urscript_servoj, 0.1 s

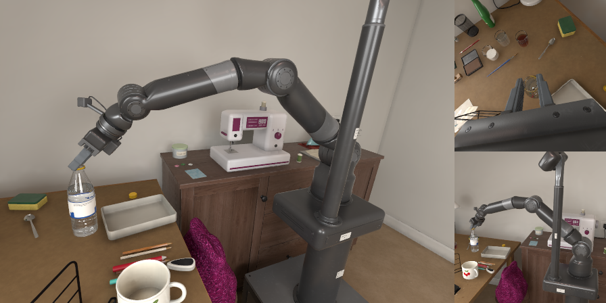R joints -87 47 -2 61 -17 33 -153, 149 865 261, 23 63 -74, 94 -34 0, 26. Camera -538 784 516, 84 -43 -32, -43 -90 7
servoj([-1.5264, 0.8158, -0.0429, 1.0589, -0.2955, 0.5767, -2.6621])
rq_move(195)

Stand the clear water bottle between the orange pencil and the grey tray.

servoj([-1.5516, 0.6823, -0.0642, 1.2897, -0.3276, 0.4830, -2.6175])
rq_move(207)
